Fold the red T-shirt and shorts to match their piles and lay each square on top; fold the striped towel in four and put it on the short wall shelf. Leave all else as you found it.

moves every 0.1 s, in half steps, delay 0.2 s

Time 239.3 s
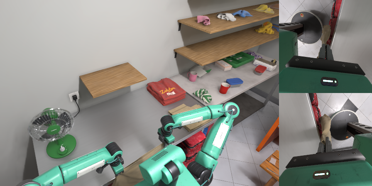C538 R538747420500600500553500415003e629682436 L465747373500600500446500584003e397673313

hold
hold
hold
hold
hold
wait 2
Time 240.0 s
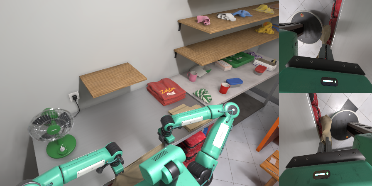C538 R538747420500600500553500415003e629682436 L465747373500600500446500584003e397673313

hold
hold
hold
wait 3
R493512509498498498500 L491512510498500500500
R485526523 L483526523496500499500
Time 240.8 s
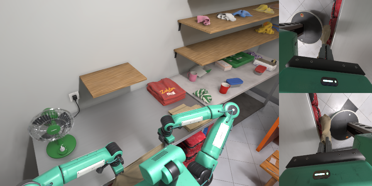C538 R538747420500600500553500415003e629682436 L465747373500600500446500584003e397673313

R481532531495500497500 L479532532495500497500
R481532531495500497500 L479530530495500497500
R480528530e473506521 L480528528496500499500
R480526530498498498500e475504518 L480526530496500499500
R481524531496500499500 L479526532496500499500
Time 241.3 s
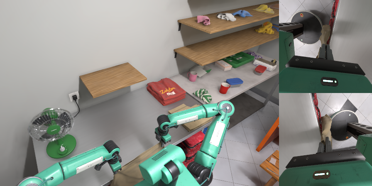C538 R534754427503600496554495416003e622684442 L460754379503600496446504584003e393677320

R481524533495500497500 L477526534496500499500e495512529
R479524534 L477524534496500499500e497510529
R479524534498500498500 L477522534496500499500e495514529
R479522534495500497500 L477522534495498497500e495518529
R477522534495500497500 L477522534495500497500
